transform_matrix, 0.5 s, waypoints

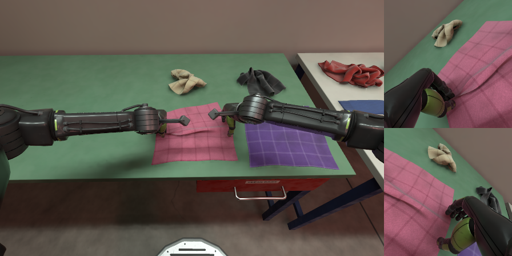R 540 -133 854, 0 1 -100, 99 11 0, 54, tips 15 12 124, 21 81 126, 4 81 125, -13 82 121, -27 84 110. L 527 112 836, 2 1 -100, -100 -3 -2, 1, tips 14 -33 125, 21 -48 125, 4 -48 126, -13 -47 122, -28 -48 109. Base. Head 0 52. Camera 99 0 1402, 62 0 -78, 0 -100 0
right matrix: -0.114 0.993 -0.004 0.540 0.993 0.114 0.010 -0.133 0.011 -0.003 -1.000 0.854; gripper: 0.054; thumb: 0.015 0.012 0.124; index: 0.021 0.081 0.126; middle: 0.004 0.081 0.125; ring: -0.013 0.082 0.121; little: -0.027 0.084 0.110
left matrix: 0.033 -0.999 0.025 0.527 -0.999 -0.033 0.007 0.112 -0.006 -0.025 -1.000 0.836; gripper: 0.001; thumb: 0.014 -0.033 0.125; index: 0.021 -0.048 0.125; middle: 0.004 -0.048 0.126; ring: -0.013 -0.047 0.122; little: -0.028 -0.048 0.109
base: 0.000 0.000 0.000
head: 0.004 0.900

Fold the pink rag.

right matrix: -0.114 0.993 -0.004 0.553 0.993 0.114 0.010 -0.124 0.011 -0.002 -1.000 0.855; thumb: 0.015 0.013 0.124; index: 0.021 0.082 0.126; middle: 0.004 0.082 0.125
left matrix: 0.033 -0.999 0.023 0.527 -0.999 -0.033 0.008 0.113 -0.007 -0.023 -1.000 0.834; gripper: 0.000; thumb: 0.017 -0.050 0.119; index: 0.020 -0.039 0.121; middle: 0.004 -0.044 0.124
head: 0.003 0.900
